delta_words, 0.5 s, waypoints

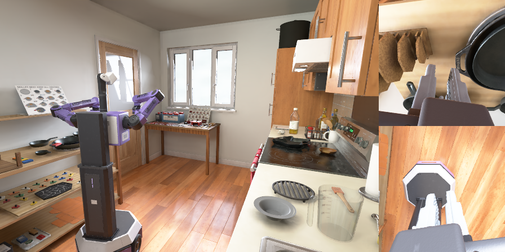R -497 326 1963, 0 100 0, 100 0 4, 14. L -943 339 2029, -19 97 18, -68 0 -74, 19. Base. Camera 574, 0 19 98, 100 0 0

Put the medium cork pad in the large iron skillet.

R right 1 down 1 away 1 tipaway 0 L right 1 down 1 away 3 tipaway 0 B633500500
